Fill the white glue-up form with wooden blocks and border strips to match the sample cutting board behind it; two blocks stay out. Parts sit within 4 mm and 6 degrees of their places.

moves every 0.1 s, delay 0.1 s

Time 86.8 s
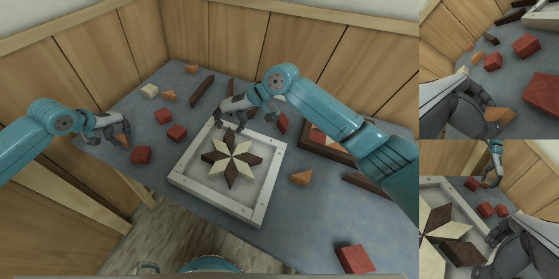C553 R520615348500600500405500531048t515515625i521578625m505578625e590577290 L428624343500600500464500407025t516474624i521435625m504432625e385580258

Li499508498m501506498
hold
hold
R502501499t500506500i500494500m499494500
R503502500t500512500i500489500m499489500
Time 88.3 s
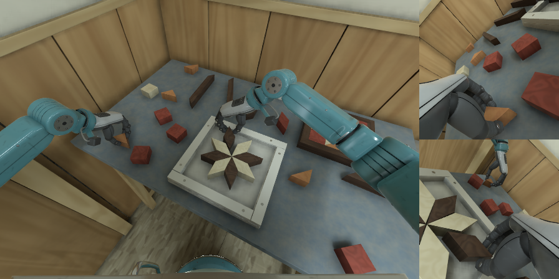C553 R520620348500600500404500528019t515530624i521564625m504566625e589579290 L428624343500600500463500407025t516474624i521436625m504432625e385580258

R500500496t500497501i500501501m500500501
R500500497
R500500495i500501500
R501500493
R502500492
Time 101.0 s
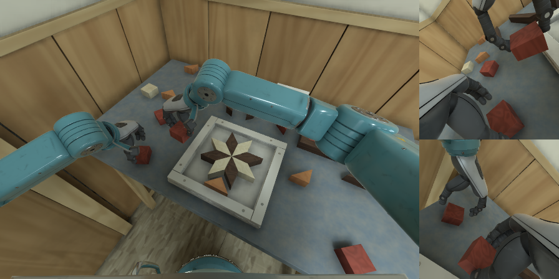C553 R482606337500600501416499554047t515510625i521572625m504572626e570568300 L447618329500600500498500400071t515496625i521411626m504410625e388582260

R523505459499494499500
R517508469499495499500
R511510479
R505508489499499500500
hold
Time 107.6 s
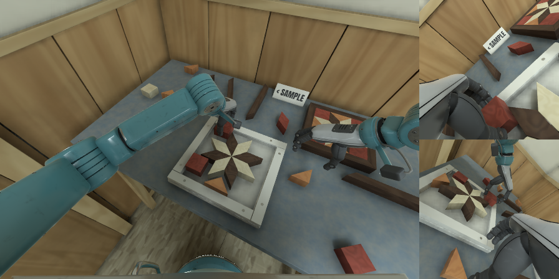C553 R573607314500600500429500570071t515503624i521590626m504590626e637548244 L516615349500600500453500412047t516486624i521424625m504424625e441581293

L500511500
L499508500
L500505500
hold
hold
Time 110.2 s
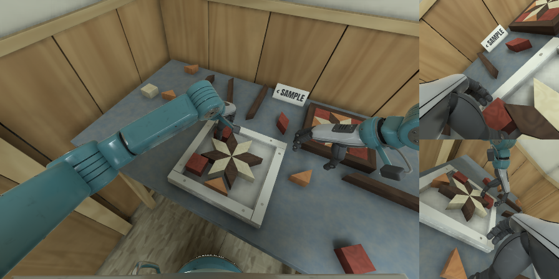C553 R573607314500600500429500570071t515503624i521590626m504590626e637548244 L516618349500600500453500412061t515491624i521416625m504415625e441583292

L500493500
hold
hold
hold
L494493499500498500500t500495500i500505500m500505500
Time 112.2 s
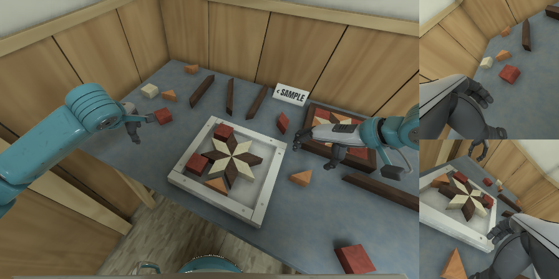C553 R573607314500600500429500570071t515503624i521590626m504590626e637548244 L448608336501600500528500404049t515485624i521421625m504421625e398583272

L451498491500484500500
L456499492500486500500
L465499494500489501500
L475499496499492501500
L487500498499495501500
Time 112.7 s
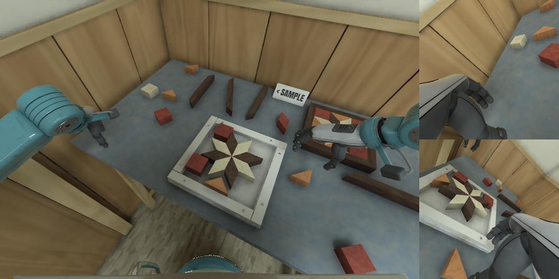C553 R573606314500600500429500570071t515503624i521590626m504590626e637548244 L422607331500600500554500416050t515486624i521421625m504421625e386579260

L496500499500498500500
hold
hold
hold
B500500495
B501500486
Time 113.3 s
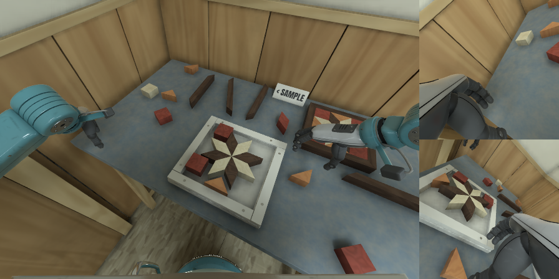C553 R573607314500600500429500570071t515503624i521590626m504590626e637548244 L420607331500600500556500417050t515486624i521421625m504421625e385578259

B502500476
B503500466
B504500457
B505500449
B506500442
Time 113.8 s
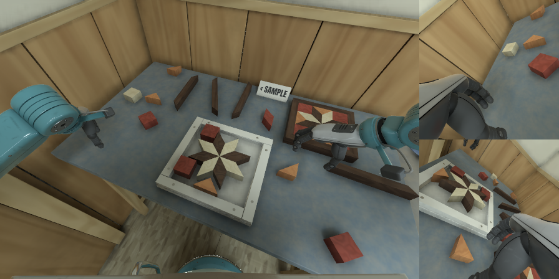C553 R573606314500600500429500570071t515503624i521590626m504590626e637548244 L420607331500600500556500417050t515486624i521421625m504421625e385578259

B506499436
B506499431
B506500427
B507500424
B507499422
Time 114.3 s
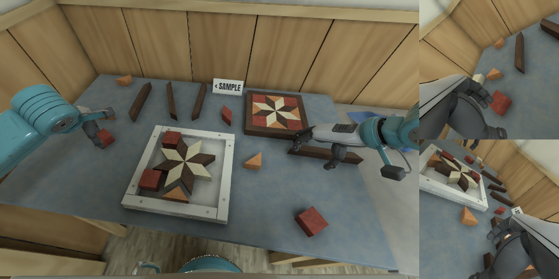C553 R573607314500600500429500570071t515503624i521590626m504590626e637548244 L420607331500600500556500417050t515486624i521421625m504421625e385578259

B507499422
B507500423
B507500425
B506500429
B506499434
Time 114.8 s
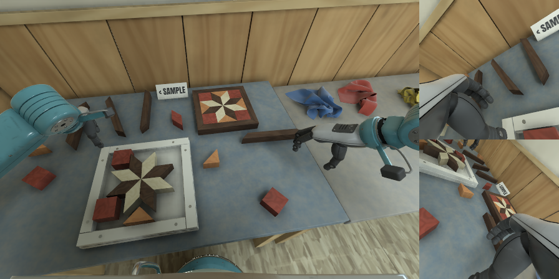C553 R573606314500600500429500570071t515503624i521590626m504590626e637548244 L420607331500600500556500417050t515486624i521421625m504421625e385578259

B505499440
B505500446
B504500454
B503500463
B502500472
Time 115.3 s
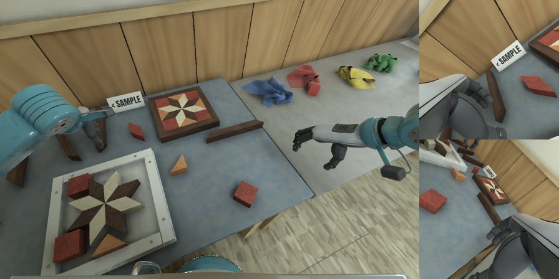C553 R573607314500600500429500570071t515503624i521590626m504590626e637548244 L420607331500600500556500417050t515486624i521421625m504421625e385578259

B502500481
B501500491
hold
hold
hold
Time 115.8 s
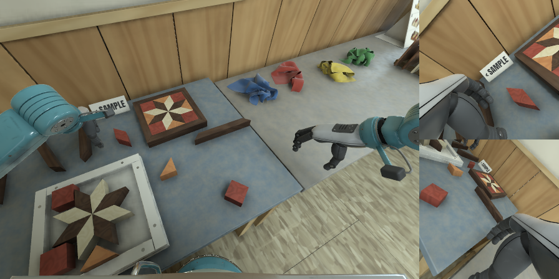C553 R573607314500600500429500570071t515503624i521590626m504590626e637548244 L420607331500600500556500417050t515486624i521421625m504421625e385578259

hold
hold
Le505508499
Le513520498
Le519527497
Le522528497
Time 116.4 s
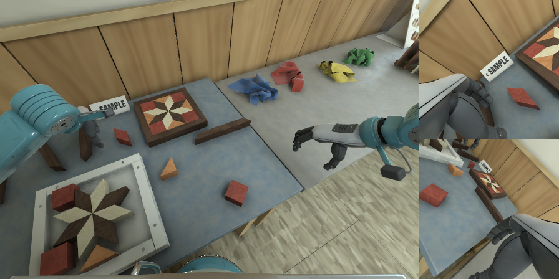C553 R573606314500600500429500570071t515503624i521590626m504590626e637548244 L420607331500600500556500417050t515486624i521421625m504421625e387582259

Le525527497
Le526525498
hold
hold
hold
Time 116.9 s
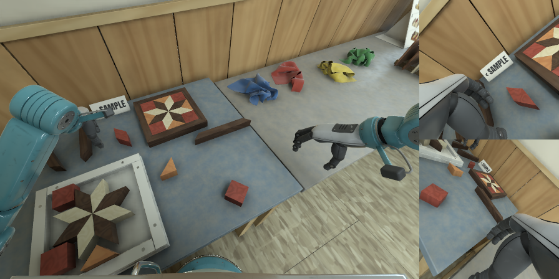C553 R573607314500600500429500570071t515503624i521590626m504590626e637548244 L420607331501600500556500417050t515486624i521421625m504421625e398594257

L499500499
L492500495
L483500491
L472501485
L464502480
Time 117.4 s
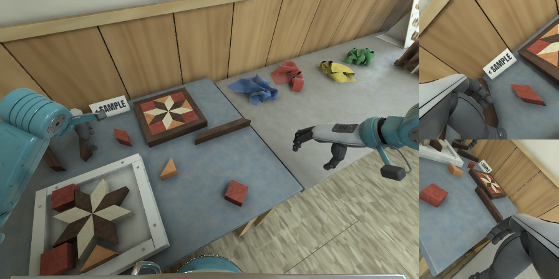C553 R573607314500600500429500570071t515503624i521590626m504590626e637548244 L415607328500600500556500417050t515486624i521421625m504421625e396594254

L458501477e479492460
L455501475e482491457
L454502474
L454501474
L453501474
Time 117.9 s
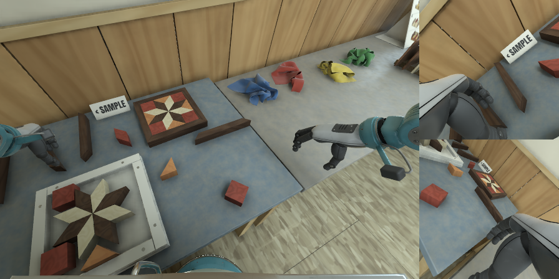C553 R573607314500600500429500570071t515503624i521590626m504590626e637548244 L392608315501600500556500417050t515486624i521421625m504421625e386589233

L453501474500500501500
L453502474
L453502474
L453502474
L453501474
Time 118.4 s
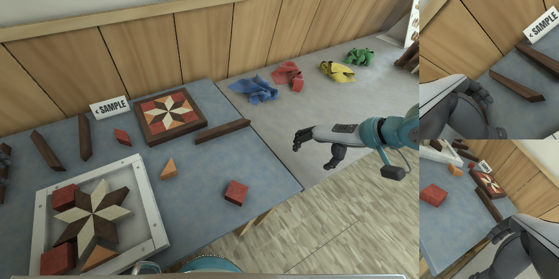C553 R573607314500600500429500570071t515503624i521590626m504590626e637548244 L367609301500600500556500417050t515486624i521421625m504421625e386587215

L453502474
L454502475
L454503475
L455506475
L460511477
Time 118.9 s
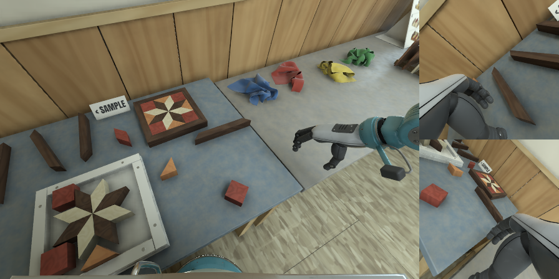C553 R573607314500600500429500570071t515503624i521590626m504590626e637548244 L342610288500600500556500417050t515486624i521421625m504421625e386586207

L467516481
L478519488
L489518494
L496511498
hold
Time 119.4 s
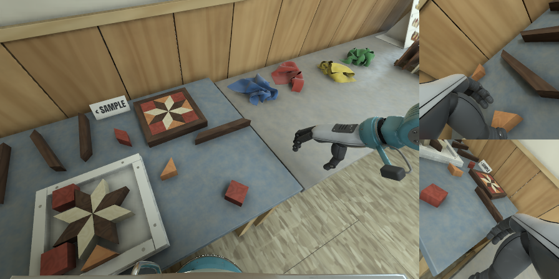C553 R573607314500600500429500570071t515503624i521590626m504590626e637548244 L330618281500600500556500417050t515486624i521421625m504421625e387585206

hold
hold
L500508502t500495500i500505500m500505500
L500515503500501500500
L500516502t500495500i500505500m500505500
L500511500t500496500i500505500m500505500
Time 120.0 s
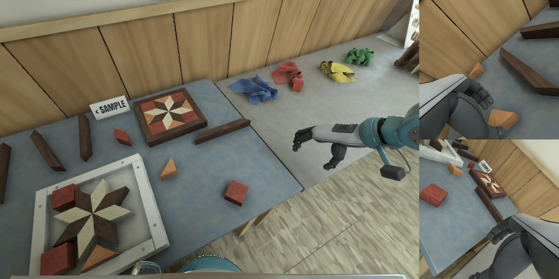C553 R573607314500600500429500570071t515503624i521590626m504590626e637548244 L330622281500600500555500417043t515483624i521424625m504425625e387586207

L500505500t500496500i500505500m500505500
Lt500496500i500504500m500505500
L500500500t500496500i500504500m500505500
Lt500496500i500504500m500505500
Lt500495500i500504500m500505500
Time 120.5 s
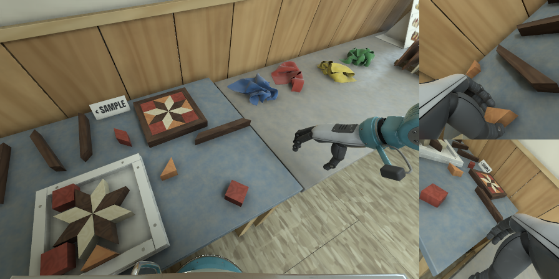C553 R573607314500600500429500570071t515503624i521590626m504590626e637548244 L330624281500600500555500417031t515477624i521431625m505432625e388587207

Lt500501500i500505500m500499500
Lt500496499i500501499m500501499
Lt500491498i500504499m500503499
Lt501489498m500504499
hold
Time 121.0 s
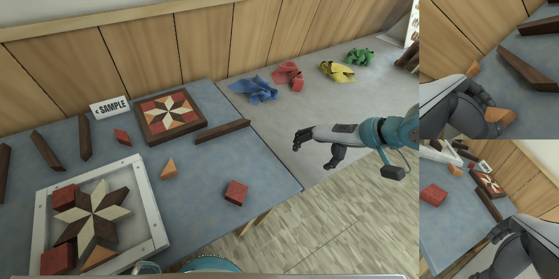C553 R573607314500600500429500570071t515503624i521590626m504590626e637548244 L330624281500600500555500417027t515476624i521434625m504433625e388587207

Lt500491498i499505499m500505498
L500498500
L500489500
L500478500
L504466500500502500500
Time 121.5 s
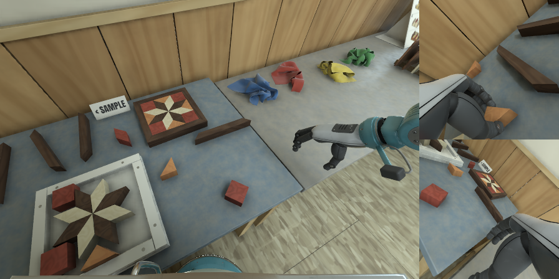C553 R573607314500600500429500570071t515503624i521590626m504590626e637548244 L330623281500600500555500417026t516475624i521434625m504434625e388587207

L509459499500506500500
L519467497499512500500
L528481495499517500500t500490498i500505499
L532492495500519499500t500488497i500506498m500506498
L533497495500520499500t500487497i500507498
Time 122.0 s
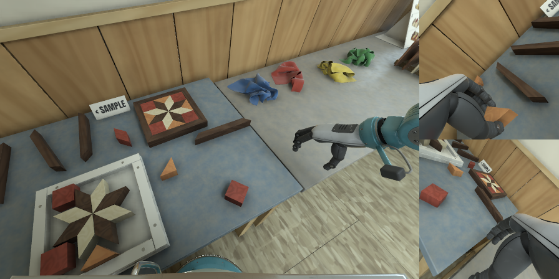C553 R573607314500600500429500570071t515503624i521590626m504590626e637548244 L337607280499600500541500409026t516475624i521434625m504434625e386583204

L533500495500520499500
L532501495500520500500m501506498
L532501494500520500500
L533500494500520499500
L533500495500520499500
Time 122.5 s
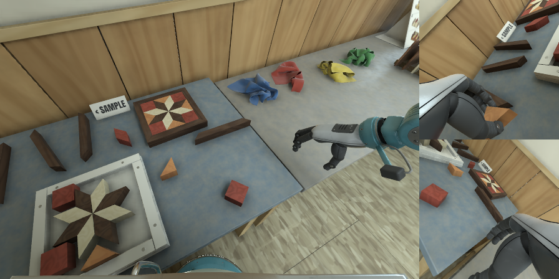C553 R573607314500600500429500570071t515503624i521590626m504590626e637548244 L354606277499600500506500400025t515474624i521435625m504434625e390584198

L532500496500520499500
L532501495499520499500
L532501494499520499500
L533500494500520500500
L533500495500520500500
